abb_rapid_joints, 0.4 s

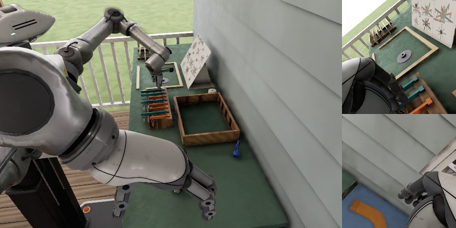R joints 5 97 44 112 99 -99 28, 443 -530 547, 0 0 -100, 100 0 0, 104, tips 9 -10 133, 25 112 135, 7 113 135, -11 113 131. L joints 81 86 -97 114 -116 95 -43, 472 481 168, 0 6 -100, -1 -100 -6, 17, tips 16 -34 135, 26 -68 135, 7 -67 135, -11 -43 72. Torso joints 772. Base. Camera 451 -729 852, 6 80 -59, 99 -10 -4
T_ROB_R: MoveAbsJ [5.3,96.6,43.6,112.4,98.8,-98.7,28.4], vmax, fine, tool0;
T_ROB_R: g_MoveTo 103.7;
T_ROB_R: Set_thumb [8.8,-10.0,133.1];
T_ROB_R: Set_index [24.9,112.2,134.9];
T_ROB_R: Set_middle [6.5,112.7,135.3];
T_ROB_R: Set_ring [-11.4,113.1,131.4];
T_ROB_L: MoveAbsJ [81.0,85.7,-96.9,114.0,-115.6,94.6,-42.7], vmax, fine, tool0;
T_ROB_L: g_MoveTo 17.3;
T_ROB_L: Set_thumb [15.8,-34.0,134.7];
T_ROB_L: Set_index [25.6,-67.6,135.2];
T_ROB_L: Set_middle [6.6,-67.5,135.0];
T_ROB_L: Set_ring [-11.1,-43.5,71.6];
Set_torso [772.5];
Set_base [0.0,0.0,0.0];

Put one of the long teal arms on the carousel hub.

T_ROB_R: MoveAbsJ [5.2,96.6,43.7,112.5,98.8,-98.8,28.4], vmax, fine, tool0;
T_ROB_L: MoveAbsJ [79.6,84.8,-97.3,113.7,-116.9,93.7,-41.2], vmax, fine, tool0;
T_ROB_L: g_MoveTo 17.5;
T_ROB_L: Set_thumb [15.7,-33.3,134.9];
T_ROB_L: Set_middle [6.7,-67.6,135.1];
T_ROB_L: Set_ring [-10.6,-43.3,71.5];
Set_base [-0.1,-0.1,0.0];
